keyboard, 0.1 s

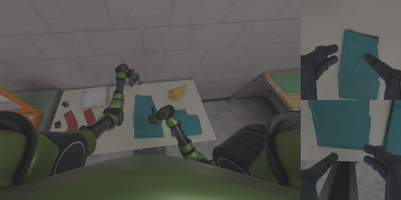R 24 766 210, -1 100 7, 97 0 22, 46, tips 0 -32 146, 12 31 147, -12 31 147. L -137 759 567, -2 99 14, 100 1 7, 46, tips 0 32 146, 12 -31 147, -12 -31 147. Base. Head 0 62. Camera 1824, 0 88 47, 100 0 0

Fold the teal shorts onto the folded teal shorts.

R> d3 f6 w5 i1 q2 z14 L> a1 f7 s8 e3 j1 z14
